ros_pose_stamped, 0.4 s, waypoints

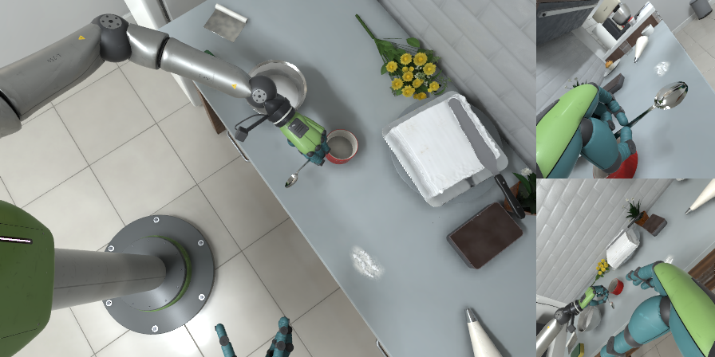R 502 -122 281, 0 99 -15, 97 -3 -23, 96, tips 15 -12 123, 21 106 124, 4 106 125, -13 107 122, -28 104 102. L 673 233 89, 34 -25 -91, -60 69 -41, 0, tips 18 -38 107, 19 -54 107, 7 -44 67, -11 -41 107, -21 -41 54. Camera 549 -17 969, 1 23 -97, 100 -9 -2
right_pose: {position: {x: 0.5021, y: -0.1223, z: 0.2809}, orientation: {x: -0.594, y: -0.471, z: -0.405, w: 0.512}}
right_gripper: {position: 0.0960}
right_thumb: {thumb_x: 0.0149, thumb_y: -0.0120, thumb_z: 0.1231}
right_index: {index_x: 0.0211, index_y: 0.1056, index_z: 0.1242}
right_middle: {middle_x: 0.0039, middle_y: 0.1063, middle_z: 0.1253}
right_ring: {ring_x: -0.0126, ring_y: 0.1067, ring_z: 0.1216}
right_little: {little_x: -0.0282, little_y: 0.1043, little_z: 0.1022}
left_pose: {position: {x: 0.6734, y: 0.2330, z: 0.0895}, orientation: {x: -0.350, y: 0.912, z: -0.182, w: 0.116}}
left_gripper: {position: 0.0000}
left_thumb: {thumb_x: 0.0176, thumb_y: -0.0377, thumb_z: 0.1065}
left_index: {index_x: 0.0189, index_y: -0.0544, index_z: 0.1070}
left_middle: {middle_x: 0.0066, middle_y: -0.0442, middle_z: 0.0670}
left_ring: {ring_x: -0.0105, ring_y: -0.0411, ring_z: 0.1072}
left_little: {little_x: -0.0211, little_y: -0.0407, little_z: 0.0536}

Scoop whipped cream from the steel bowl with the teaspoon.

right_pose: {position: {x: 0.5021, y: -0.1222, z: 0.2808}, orientation: {x: -0.594, y: -0.471, z: -0.404, w: 0.511}}
left_pose: {position: {x: 0.6586, y: 0.2768, z: 0.1144}, orientation: {x: -0.390, y: 0.863, z: -0.226, w: 0.230}}
left_thumb: {thumb_x: 0.0172, thumb_y: -0.0408, thumb_z: 0.1048}
left_index: {index_x: 0.0199, index_y: -0.0504, index_z: 0.1050}
left_middle: {middle_x: 0.0065, middle_y: -0.0442, middle_z: 0.0671}
left_ring: {ring_x: -0.0108, ring_y: -0.0429, ring_z: 0.1088}
left_little: {little_x: -0.0210, little_y: -0.0408, little_z: 0.0531}
